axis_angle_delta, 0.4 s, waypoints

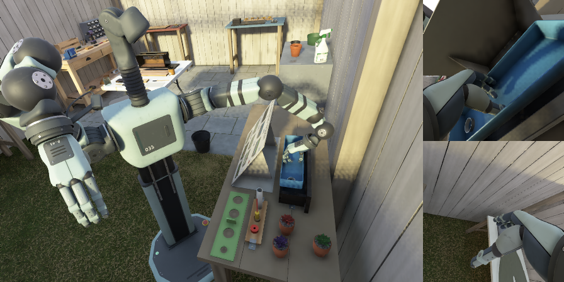R 498 -210 1396, 0 0 -100, 100 0 0, 81, tips 13 -10 103, 18 89 104, 3 90 105, -11 90 102. L 348 513 958, -2 1 -100, 74 67 -1, 36, tips 7 -14 106, 17 -78 107, 4 -46 106, -10 -71 103. Base. Camera 857 -151 1693, -71 37 -60, 53 84 -12

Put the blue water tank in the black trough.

right position: 0.0 0.0 0.0; thumb: 0.0 0.0 0.0
left position: 1.2 1.1 -0.6; rotation: 0.42 0.91 -0.01 3.9; gripper: 6.9; thumb: 0.3 2.6 -0.4; index: -0.1 -1.5 -0.4; middle: 0.0 0.0 0.0; ring: -0.1 -1.3 -0.2
base: 0.0 0.0 0.0
